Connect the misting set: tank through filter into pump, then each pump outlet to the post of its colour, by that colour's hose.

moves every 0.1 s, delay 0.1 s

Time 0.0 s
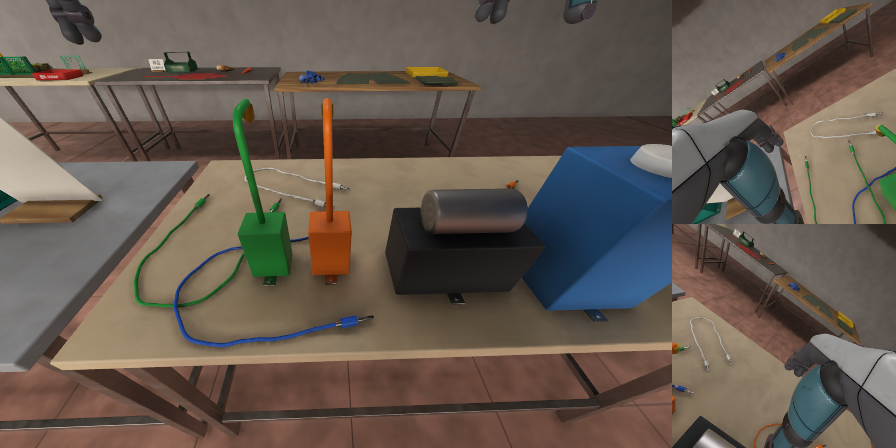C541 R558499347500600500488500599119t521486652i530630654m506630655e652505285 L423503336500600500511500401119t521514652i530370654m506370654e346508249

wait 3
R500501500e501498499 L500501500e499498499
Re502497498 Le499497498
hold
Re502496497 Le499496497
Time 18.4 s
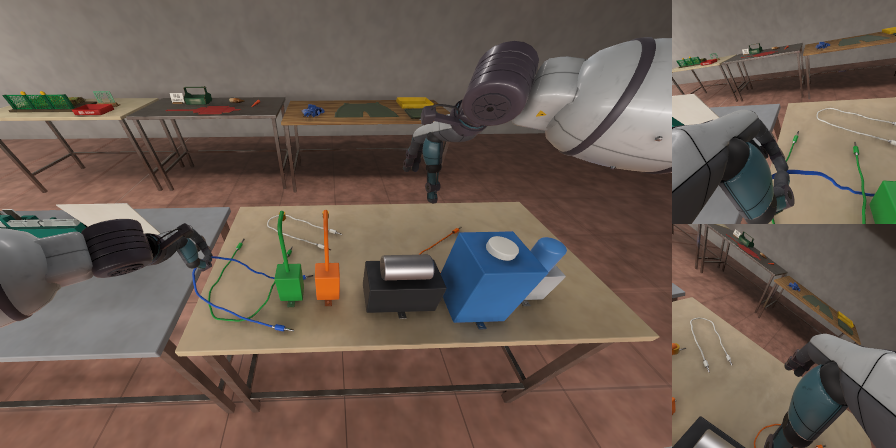C541 R554576381500600500488500599119t521486652i530630654m506630655e657530295 L416626363531594515543500410000t525453633i528436636m509444578e335549247

L493455506500517499500t501486493i503515490
L494454506500517499500t502484492i504517488
L496452506500518500500t501485492
L498450506500519500500
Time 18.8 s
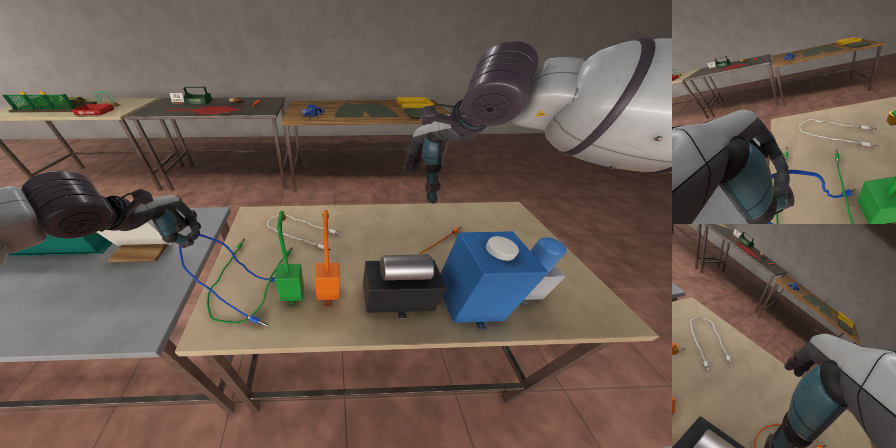C541 R554576381500600500488500599119t521486652i530630654m506630655e657530295 L413606365534594507519500402000t525453633i528436636m509444578e334544240

L500449505499519500500t502483491i504518487e501486504
L501449505499519499500t503481489i505520485e502485508
L502448505500520499500e503488511
L502450505500519500500e504488515
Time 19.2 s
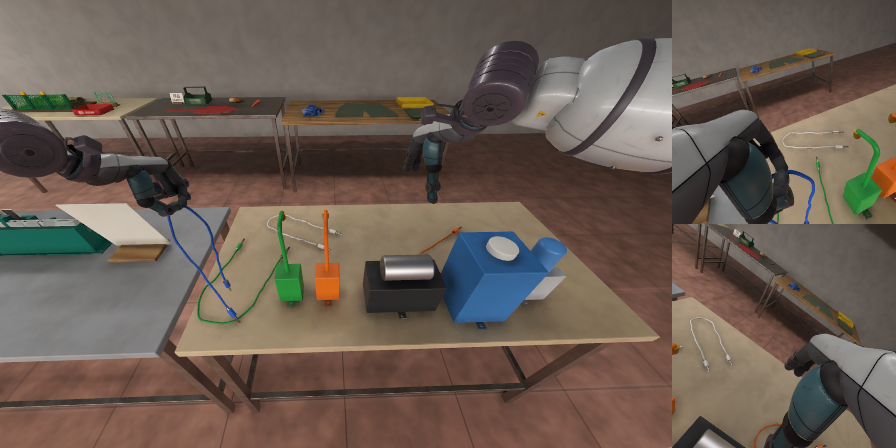C541 R554576381500600500488500599119t521486652i530630654m506630655e657530295 L413583366534594497491500400000t525452632i528436636m509444578e334538240

L502457504499516500500
L501467503499513500500
L501481502500508500500
L500494501
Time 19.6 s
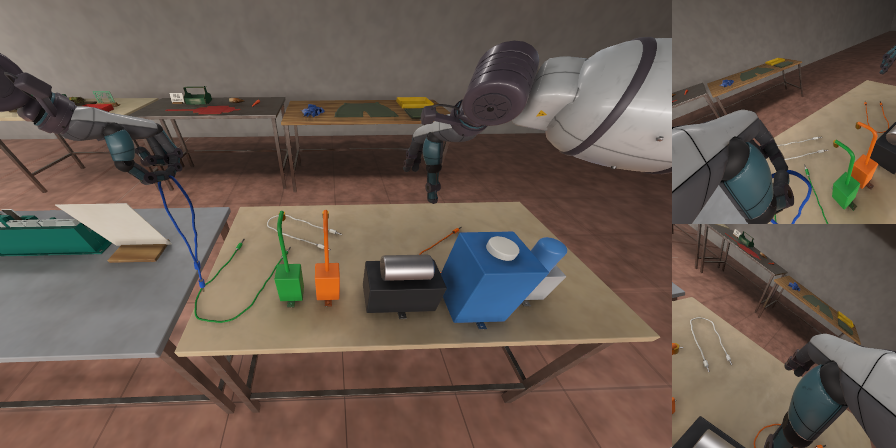C541 R554576381500600500488500599119t521486652i530630654m506630655e657530295 L414566367533594490469500405000t525452632i528437636m509444578e336534246

Lt502485492i504517488
Lt501488494i503513491m500499498
Lt500492496i502510493
Lm500500499
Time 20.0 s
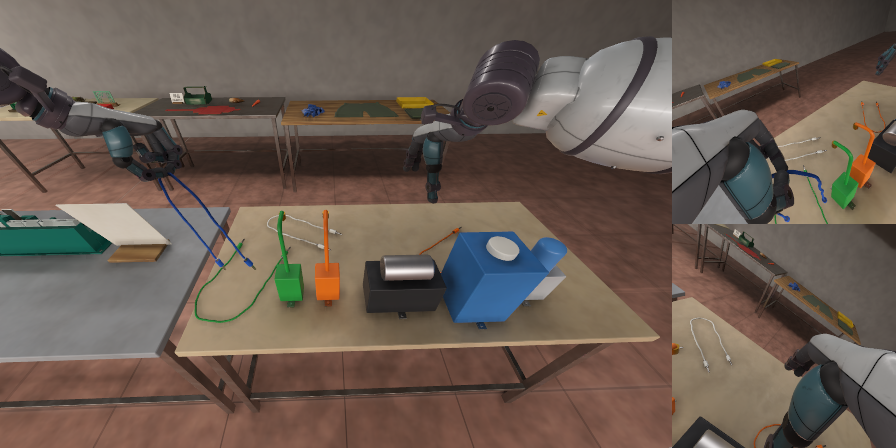C541 R554576381500600500488500599119t521486652i530630654m506630655e657530295 L414566367532594489468500405000t525453633i528436636m509444577e336534247

Lm500501501
Lt499491496
hold
Lm500500501
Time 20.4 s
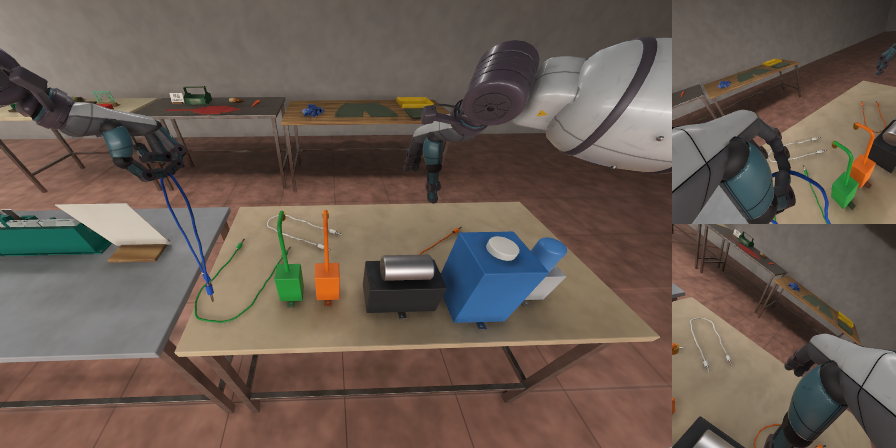C541 R554576381500600500488500599119t521486652i530630654m506630655e657530295 L414566367532594489468500405000t526453633i532437636m509444578e336534247

hold
hold
hold
hold
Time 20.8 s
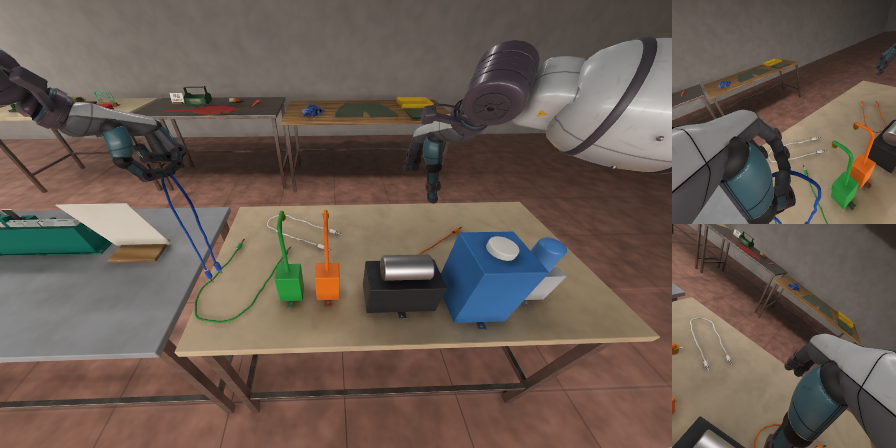C541 R554576381500600500488500599119t521486652i530630654m506630655e657530295 L414566367532594489468500405000t526453633i532437636m509444578e336534247

hold
hold
hold
hold
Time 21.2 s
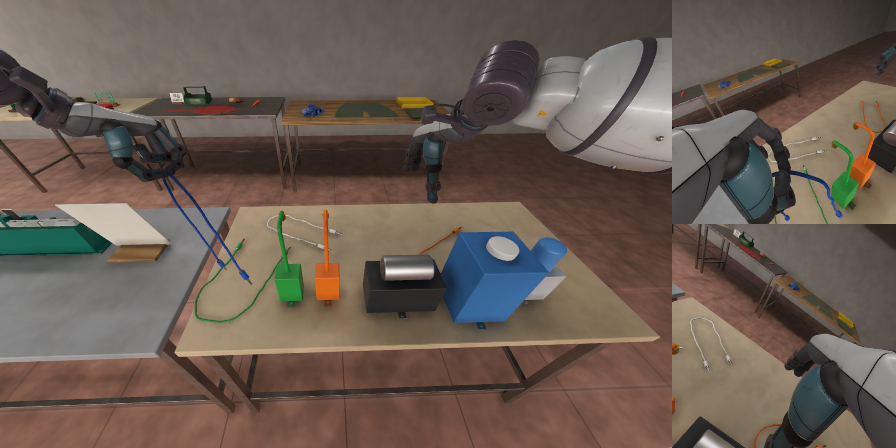C541 R554576381500600500488500599119t521486652i530630654m506630655e657530295 L414566367532594489469500405000t526453633i532437636m509444578e336534247

hold
hold
hold
hold
